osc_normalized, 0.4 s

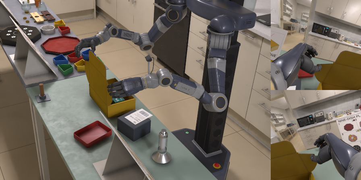R 648 -172 220, 45 74 -50, 89 -35 30, 39, tips 15 20 124, 21 74 125, 4 74 125, -13 75 121, -27 77 110. L 623 190 220, 55 -67 -50, -83 -47 -29, 40, tips 15 -20 124, 21 -74 126, 4 -74 125, -12 -75 122, -28 -77 109. Base. Camera 1152 1561 1118, -36 -77 -53, -91 41 2

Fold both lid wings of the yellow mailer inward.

[-0.009, 0.142, -0.080, 0.000, 0.000, 0.000, 0.50, 0.000, 0.031, 0.000, 0.000, -0.043, 0.000, 0.000, -0.034, 0.000, 0.000, -0.043, 0.000, 0.001, -0.033, 0.000, 0.001, -0.131, -0.083, 0.000, 0.000, 0.000, 0.53, 0.000, -0.035, 0.000, 0.000, 0.052, 0.000, 0.000, 0.043, 0.000, 0.000, 0.043, 0.000, -0.001, 0.038, 0.000, 0.000, 0.000, 0.000]
